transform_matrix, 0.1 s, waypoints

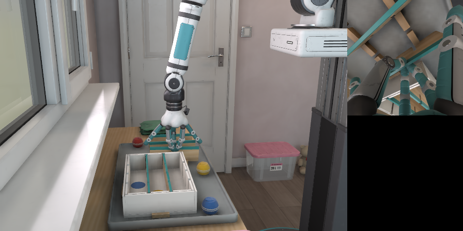R 534 24 806, 0 0 -100, -12 99 0, 1, tips 0 -9 147, 103 -33 138, 5 7 148, -6 7 147, -107 -35 134. Base. Camera 512 1178 1256, 2 -96 -27, -100 -2 -1
matrix: -0.992 -0.123 -0.005 0.534 -0.123 0.992 0.001 0.024 0.005 0.001 -1.000 0.806; gripper: 0.001; thumb: 0.000 -0.009 0.147; index: 0.103 -0.033 0.138; middle: 0.005 0.007 0.148; ring: -0.006 0.007 0.147; little: -0.107 -0.035 0.134
base: 0.000 0.000 0.000

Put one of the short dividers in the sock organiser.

matrix: -0.993 -0.119 -0.005 0.535 -0.119 0.993 -0.002 0.028 0.005 -0.001 -1.000 0.854; gripper: 0.025; thumb: 0.000 0.021 0.124; index: 0.101 -0.032 0.139; middle: -0.014 -0.019 0.127; ring: 0.011 -0.016 0.126; little: -0.100 -0.032 0.141
base: -0.001 0.000 0.000
